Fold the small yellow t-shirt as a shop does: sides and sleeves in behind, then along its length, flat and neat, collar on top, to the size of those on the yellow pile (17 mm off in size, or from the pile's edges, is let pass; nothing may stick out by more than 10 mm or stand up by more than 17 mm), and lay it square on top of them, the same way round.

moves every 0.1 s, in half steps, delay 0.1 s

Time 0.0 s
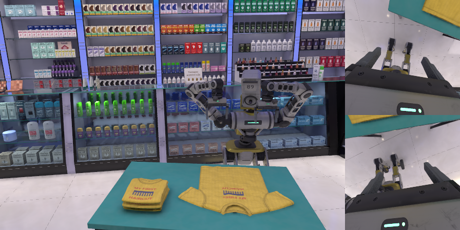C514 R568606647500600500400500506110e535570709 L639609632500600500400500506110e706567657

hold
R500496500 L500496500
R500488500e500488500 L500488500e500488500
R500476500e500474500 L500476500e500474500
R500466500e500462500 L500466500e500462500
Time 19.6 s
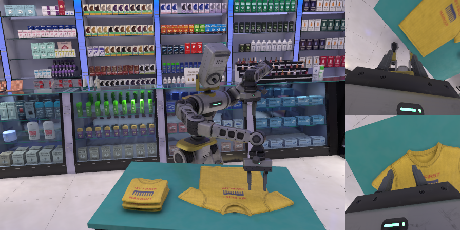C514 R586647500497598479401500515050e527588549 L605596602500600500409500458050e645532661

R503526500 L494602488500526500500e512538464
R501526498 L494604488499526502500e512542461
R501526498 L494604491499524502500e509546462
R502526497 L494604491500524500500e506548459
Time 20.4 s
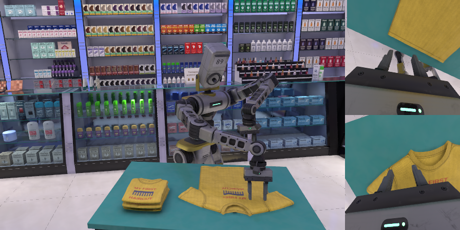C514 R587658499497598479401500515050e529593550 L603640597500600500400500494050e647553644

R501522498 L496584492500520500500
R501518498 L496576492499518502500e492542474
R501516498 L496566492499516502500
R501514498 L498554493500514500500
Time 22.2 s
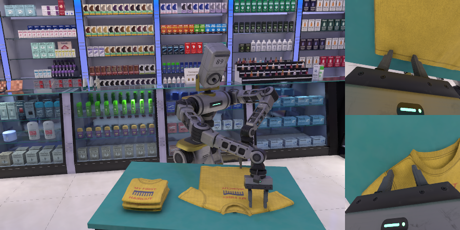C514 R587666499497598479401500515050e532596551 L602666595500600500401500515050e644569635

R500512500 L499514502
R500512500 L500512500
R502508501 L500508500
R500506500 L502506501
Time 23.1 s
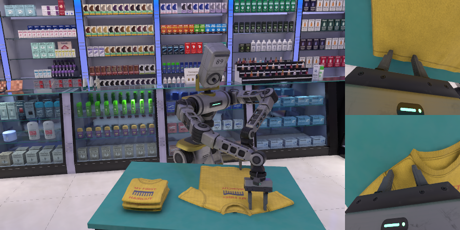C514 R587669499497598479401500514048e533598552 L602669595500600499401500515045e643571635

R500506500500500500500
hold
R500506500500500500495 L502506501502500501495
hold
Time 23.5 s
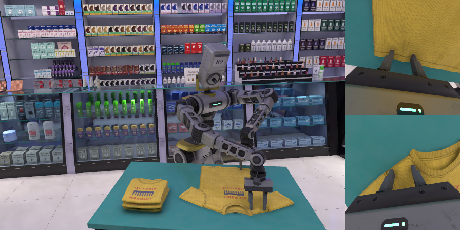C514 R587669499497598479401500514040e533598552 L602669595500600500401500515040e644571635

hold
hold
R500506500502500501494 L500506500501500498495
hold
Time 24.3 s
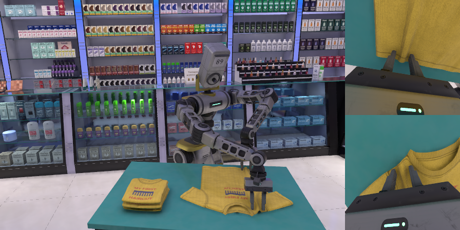C514 R587669499497598479401500514030e533598552 L602669595500600500401500515029e643571635

hold
hold
R498506499500500500494 L502506501500500500495
hold
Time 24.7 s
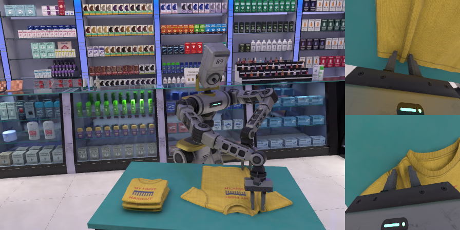C514 R587669499497598479401500514024e533598552 L602669595500600500401500515024e643571635

hold
hold
R499506502502500501495 L499506502502500501495
hold
hold
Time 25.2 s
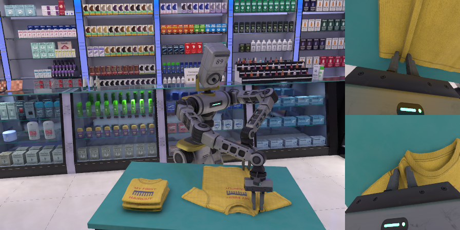C514 R587669499497598479401500514020e533598552 L602669595500600500401500515020e644571635

hold
R498506499500500500495 L502506501500500500495
hold
hold
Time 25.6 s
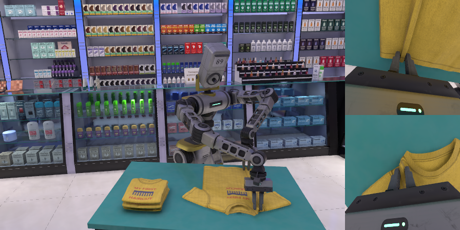C514 R587669499497598479401500515015e533598552 L602669595500600499401500515015e644571635

hold
R498506499500500500493 L499506502501500498493
R498506499500500500493 L499506502501500498493
hold
hold
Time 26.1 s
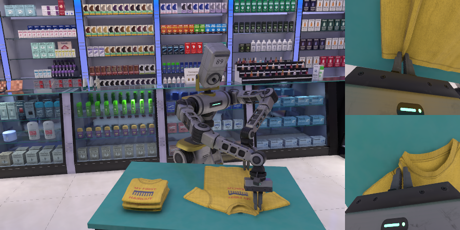C514 R587669499497598479401500515006e532598552 L602669595501600500401501515007e643571635

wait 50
R500498500 L502498501
R502488501500500497500 L503488502501500498500
R506478499498500493495 L506478502501500496495
R507468500498500489500 L506468502499500494500
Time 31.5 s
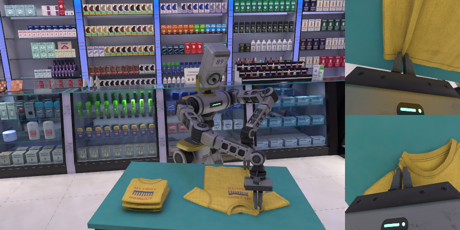C514 R588667499498598479401502514006e532597552 L602667595501600500401501515006e643570635

R509460502500500487500 L512460501499500492500
R513452502498500486500 L513454502497500490500
R519446502498500483500 L516448502498500489500e494454511
R519444502498500483500 L519444502498500489500e495452514
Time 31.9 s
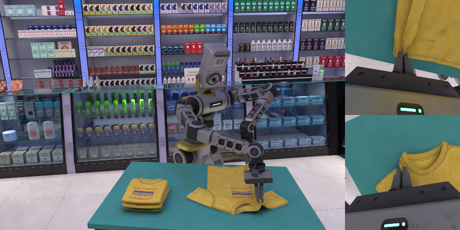C514 R590658499508597478402511514004e526594550 L604658595508600498401508515003e643563637

R519444502498500483500 L520442500498500489500e495456516
R522444501496500482500 L522444501498500489500e498460519
R523446500498500483500 L522446501500500490500e497462518
R523448500498500483500 L522450501500500490500
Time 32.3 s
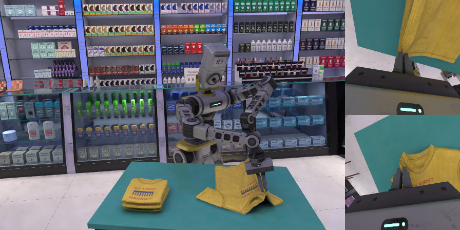C514 R594646500520595475404524514004e521590549 L609646596516599497402516515003e643554640

R519458502498500486500 L519458502500500490500
R514468501498500489500 L514468501499500492500
R510480500 L508482499
L504494501
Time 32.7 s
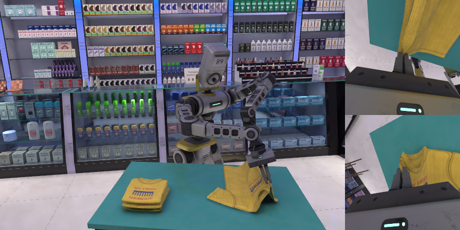C514 R598637500529592474407533514004e519587548 L613637596522598497404522515003e642547644

hold
hold
hold
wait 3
R507488500499500494500 L506486499500500497500
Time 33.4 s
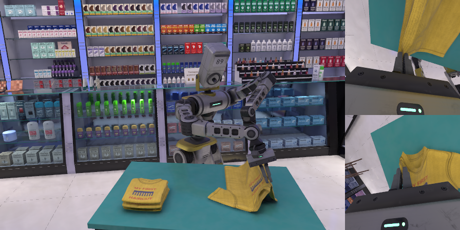C514 R598637500529592474407533514004e519587548 L613637596522598497403522515003e642547644

R516472499500500490500 L513472500499500494500
R520458500498500486500 L522460501499500492500
R526452499496500485500 L526454502500500490500
R528448499498500483500 L530446500498500489500
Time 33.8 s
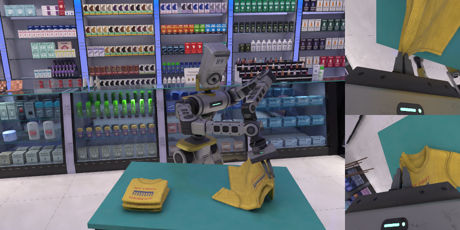C514 R602629500537589473410542513004e518586548 L617630596527596496405527514003e643543647

R533444500498500483500 L531444499498500489500
R536442499496500482500 L536444499498500489500
R537442501496500482500 L537442498500500487500e495470526
R538442499497500480500 L538442499500500487500e494470528
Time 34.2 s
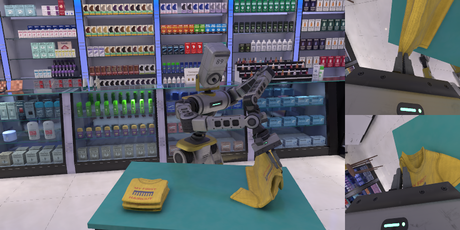C514 R609619500547584472415551512004e519584548 L623619596533594495407534514003e643539652

R538442499497500480500 L538442499498500489500e497474528
R541442499499500482500 L541444499497500488500
R544442498498498483500 L544442498498498486500
R544442498496500482500 L544442498500498487500
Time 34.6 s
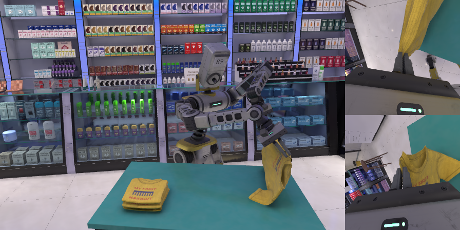C514 R619605499559575471424564511004e524580549 L633605595543590494411543513003e642532659

R544444498496500482500 L544444498498500489500
R544446498496500482500 L544446498498500489500
R544450498498500483500 L544450498498500489500
R540454497498500486500 L540454497497500490500
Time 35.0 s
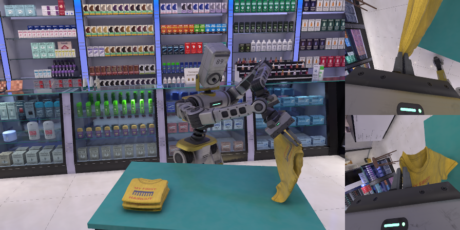C514 R627594499567568469431572510004e529578549 L641595595549587493414549513003e643530662

R537458498498500486500 L537458498499500492500e495488516
R534460498497500488500 L534462498499500492500
R530466497498500489500 L531466499499500492500
R527470498500500490500 L527470498500500493500
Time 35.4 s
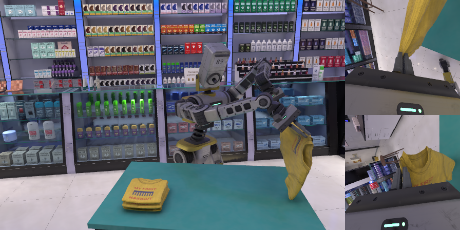C514 R635586499573561468438578508004e535575551 L649586594554584492417554512003e642528666

R524476498499502492500 L524474498499500494500
R517482498498502493500 L517482498
R511490498 L510490500500500497500
R506494499 L504496501
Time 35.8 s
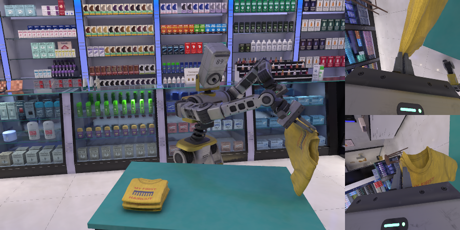C514 R639581498576556467443582508004e540574553 L653581594556582492419557512003e642527667

hold
L500500500
hold
hold
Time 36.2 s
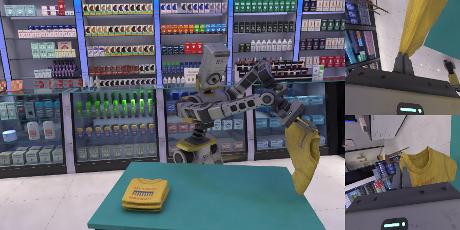C514 R640581498576556467443582508004e541573553 L654581594557582492419558512003e642527667

hold
hold
hold
hold
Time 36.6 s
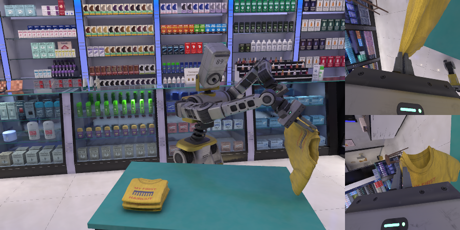C514 R640581498576556467443582508004e541573553 L654581594557582492419557512003e642527667

hold
hold
hold
hold
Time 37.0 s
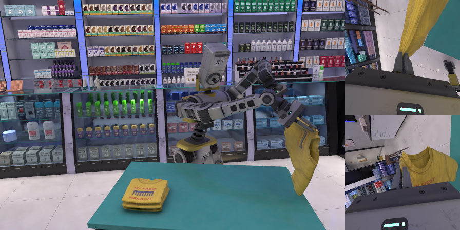C514 R640581498576556467443582508004e541573553 L654581594557582492419557512003e642527667

B499500500
B490500500
B475500500
B462500500
B458500500
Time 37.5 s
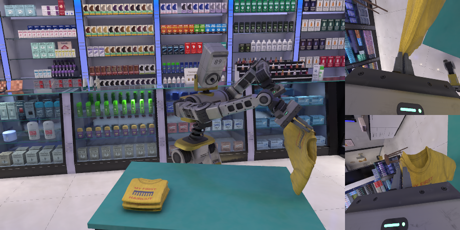C514 R634581505576556467443582508004e535573560 L648581601557582492419557512003e637527674

B464500500
B480500500
hold
hold
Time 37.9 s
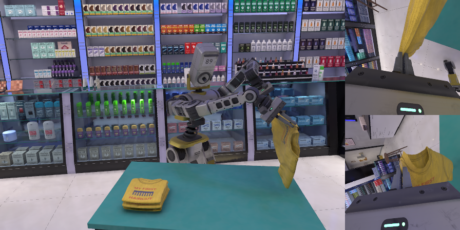C514 R627580514576556467443582508004e528573568 L641580609557582491419558512003e630527682

hold
hold
hold
hold
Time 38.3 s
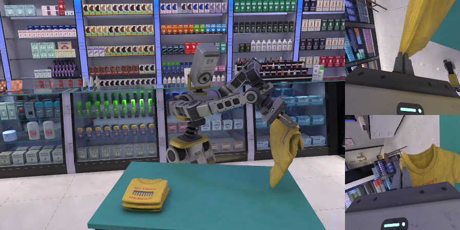C514 R628581513576556467443582508004e529573568 L642581608557582492419557512003e631527682

hold
hold
hold
hold
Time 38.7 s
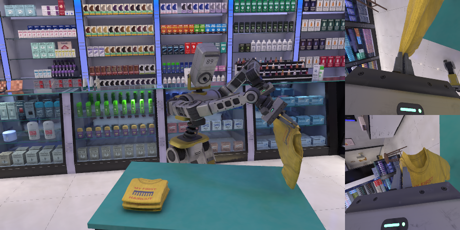C514 R628581513576556467443582508004e529573568 L642581608557582492419557512003e630527682

hold
hold
hold
hold
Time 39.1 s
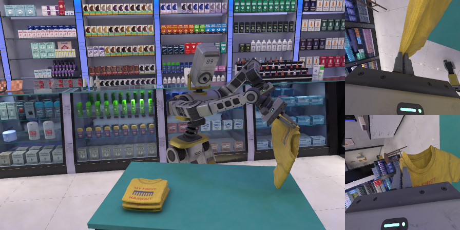C514 R628581513576556467443582508004e529573568 L642581608557582492419557512003e630527682

hold
hold
hold
hold
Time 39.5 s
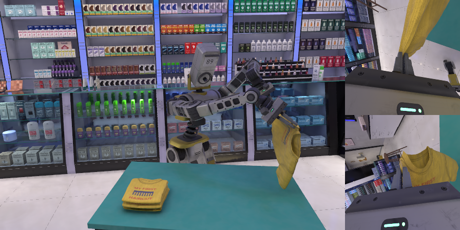C514 R628581513576556467443582508004e529573568 L642581608557582492419557512003e630527682

hold
hold
hold
hold
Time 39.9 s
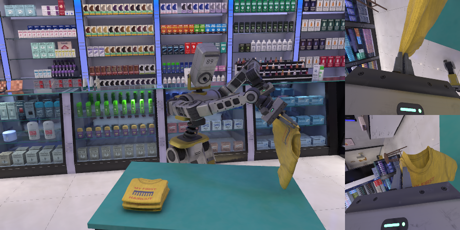C514 R628581513576556467443582508004e529573568 L642581608557582492419557512003e630527682

hold
hold
hold
hold
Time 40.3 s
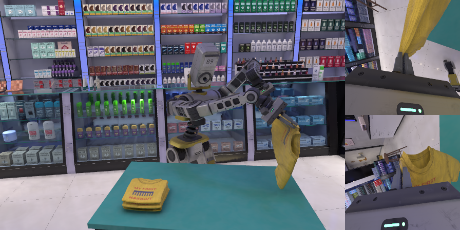C514 R628581513576556467443582508004e529573568 L642581608557582492419557512003e630527682

hold
hold
hold
hold
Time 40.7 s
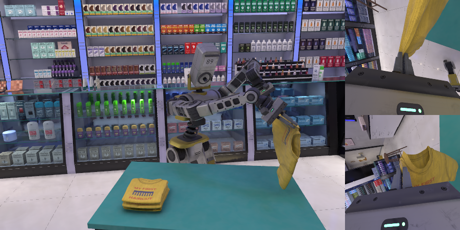C514 R628581513576556467443582508004e529573568 L642581608557582492419557512003e630527682

hold
hold
hold
hold
hold
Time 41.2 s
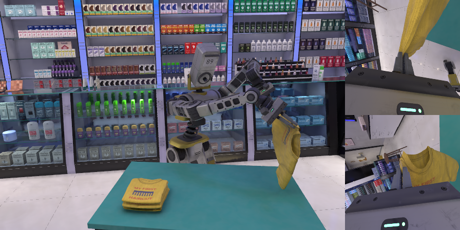C514 R628581513576556467443582508004e529573568 L642581608557582492419557512003e630527682

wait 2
R498502499 L500502500
R497506498 L500508500
R497514498 L500514500499500502500
R497522498502500501500 L498520499500500503500
R494526501502500504500 L494526501
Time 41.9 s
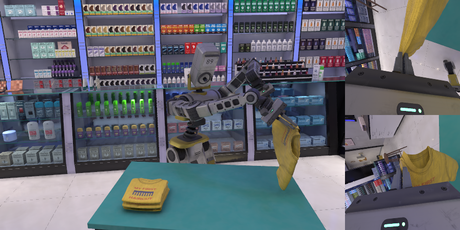C514 R627583512576556467443582508004e528575567 L642583608556582491419557512003e631528681

R489528502 L489528502500500503500
R476526502500500503500 L476526505502500504500
R465522503501500506500 L466522505502500504500
R460518507501500506500 L459520504502500504500
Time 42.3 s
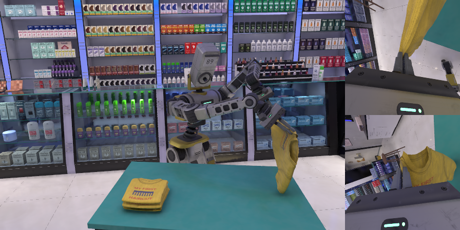C514 R624588513574559468441580509004e522577565 L638589609554584492417555513003e631529680

R460520507501500506500 L458518506501498506500
R462524507 L462522507
R466528505502500504500 L465526506502500504500
R466530505501500506500 L466530505502500504500
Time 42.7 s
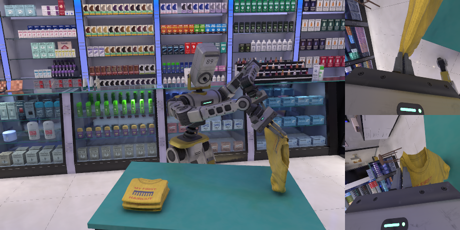C514 R616592514572561468438578510004e515579563 L631592610552585493416552512003e630529678

R466530505501498506500 L466530505501500506500e490500487
R468530503501500506500 L466532505501500506500
R469530504 L468530506502500504500
R469532504501500506500 L469532504502500504500
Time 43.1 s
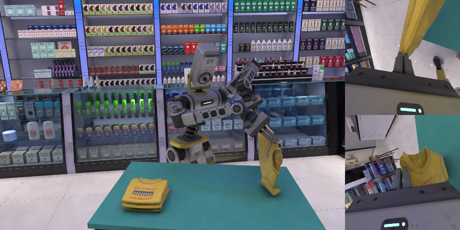C514 R608599515570564468435575510004e506583562 L622600611549587494414549513003e628530674

R466532505 L469532504502500504500
R468530506501500506500 L468530506501500506500
R468532506501500506500 L468530506
R469532504 L468532506502498504500
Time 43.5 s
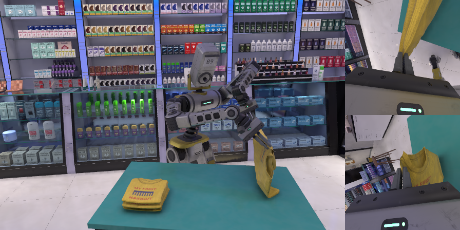C514 R602605516568567469433573510004e501585562 L617606612546588495413547513003e628531671

R468532503502500504500 L468530503502498504500
R468532503501500506500 L466530505501500506500
R469530504501500506500 L468532506501500506500
R469530504501500506500 L468532506502500504500
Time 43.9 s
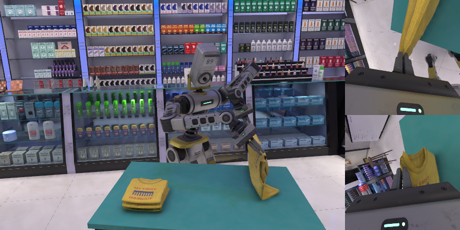C514 R594613517565570469430570511004e493587563 L609613613543590496411543513003e626534666

R468530506501500506500 L468530503502500504500e483506480
R466530505 L466530505501500506500
R469530504502500504500 L471528505
R482520501 L482518504500500503500
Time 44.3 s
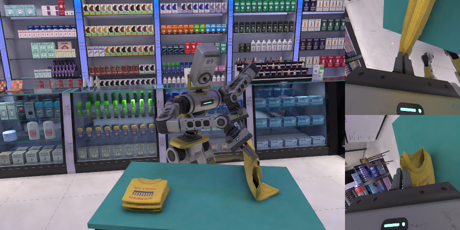C514 R587620518563572469428568511004e487589564 L602620614540591497409540514003e623535662

R494506501
L500500500
R502500501499500502500
R500500500
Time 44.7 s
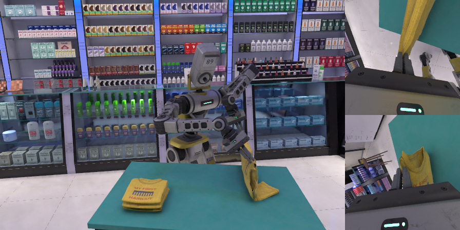C514 R586621518562573470427567511004e486589564 L600621614540592497409540514003e622536661

hold
hold
hold
hold
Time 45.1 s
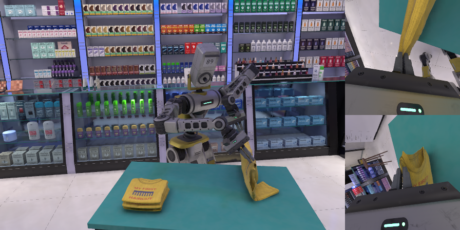C514 R586621519561573470426567511004e486589564 L600621614540592497409540514003e622536661

hold
hold
hold
hold
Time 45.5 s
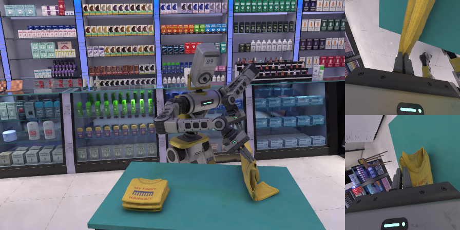C514 R586621518561573470426567511004e486589564 L600621614540592497409540514003e622536661

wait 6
R487512500 L486514502502500501500
R473526502500500503500 L472526504502500504500
R466534505501500506500 L466532505
R466532505501500506500 L468532506502500504500
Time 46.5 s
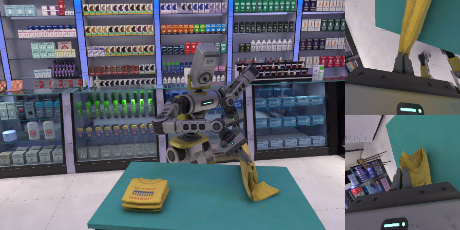C514 R582625519560574470425566511004e484590565 L597625615538592498409538514003e621537659

R469530504501500506500 L468532506501500506500
R469530504501500506500 L468530503501500506500
R468532506501500506500 L466530505501500506500
R466532505502500504500 L466532505
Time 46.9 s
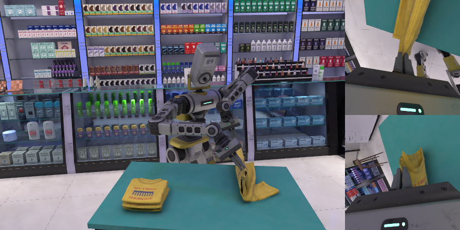C514 R575632520557576470423562511004e478591567 L589633616535594499407535514003e618542653

R468532503502500504500 L468532506502500504500
R469532504501500506500 L469530504502500504500e480514480
R468532506501500506500 L469530504501500506500e480514480
R468530506501500506500 L468532506501498506500e482516481
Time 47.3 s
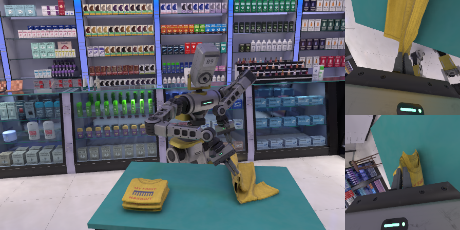C514 R568639521555579471421560512004e473592569 L582639617532595500406532514003e613545649

R468530503501500506500 L468532506501498506500
R469532504501500506500 L469530504502500504500
R468532506 L468530503502500504500e493534480
R466532505501500506500 L468532506502500504500e501546478
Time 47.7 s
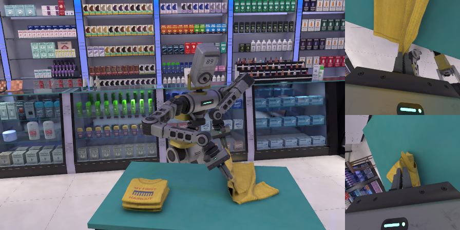C514 R562645522552580471419557512004e470592570 L576645618530595501405529514003e610548646

R468530503501500506500 L468532506501500506500e506550479
R469530504501500506500 L468530506501500506500e504550481
R466528505501500506500 L466528505501500506500e503554482
R464528505 L464526505502500504500e498554483
